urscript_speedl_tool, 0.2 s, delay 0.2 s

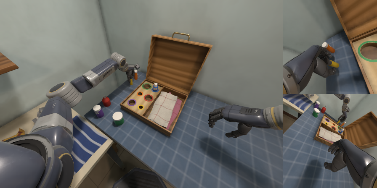R 301 368 168, 0 100 0, -69 0 72, 41, tips 15 19 124, 21 75 125, 4 75 125, -13 75 122, -27 78 109. L -81 474 622, 0 100 0, -29 0 -96, 41, tips 15 -19 125, 21 -75 125, 4 -75 125, -13 -75 122, -28 -77 109. Base. Head 11 46. Camera 531, 0 72 69, 100 0 0

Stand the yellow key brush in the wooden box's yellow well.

speedl(in_tool([0.000, 0.000, 0.000, 0.00, 0.00, 0.00]), a=5) # right
rq_move(145) # right
set_thumb([0.000, 0.000, 0.000]) # right
set_index([0.000, 0.000, 0.000]) # right
set_middle([0.000, 0.000, 0.000]) # right
set_ring([0.000, 0.000, 0.000]) # right
set_little([0.000, 0.000, 0.000]) # right
speedl(in_tool([0.000, 0.000, 0.000, 0.00, 0.00, 0.00]), a=5) # left
rq_move(174) # left
set_thumb([0.000, -0.013, 0.000]) # left
set_index([0.000, 0.013, 0.000]) # left
set_middle([0.000, 0.017, 0.000]) # left
set_ring([0.000, 0.020, 0.000]) # left
set_little([0.000, 0.017, 0.000]) # left
set_base([0.000, 0.000, 0.00])
set_head([0.00, 0.00])
